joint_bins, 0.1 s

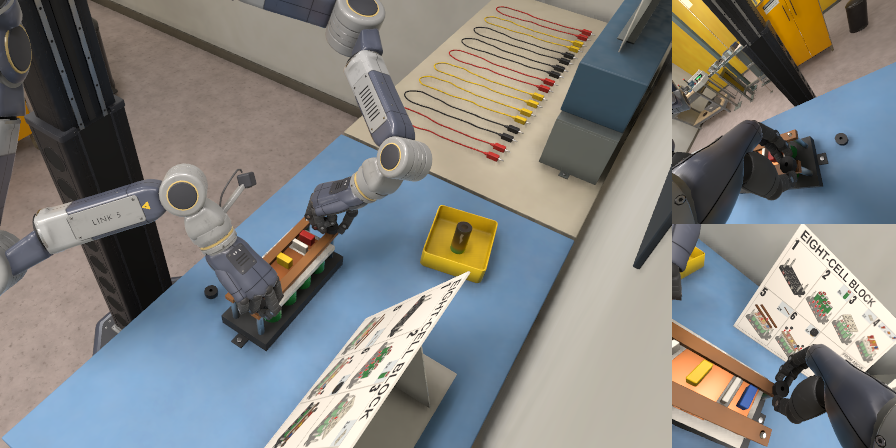R joints 55 35 -96 108 7 -78 53, 459 -122 115, 0 1 -100, 100 -4 0, 18, tips 14 30 124, 24 63 125, 6 63 125, -10 43 56, -22 42 51. L joints 16 73 -97 51 111 -95 -127, 462 96 115, 0 0 -100, 95 32 0, 18, tips 16 -30 124, 23 -63 125, 6 -61 125, -10 -43 56, -22 -42 50. Torso joints 721. Base. Camera 829 -519 889, -34 59 -73, 83 55 5

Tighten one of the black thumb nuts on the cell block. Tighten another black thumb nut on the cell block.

97 124 151 117 114 100 163 8 128 128 128 128 128 128 128 128 128 128 128 128 128 128 128 116 130 122 124 117 118 96 8 128 128 128 128 128 128 128 128 128 128 128 128 128 128 128 128 128 128 128
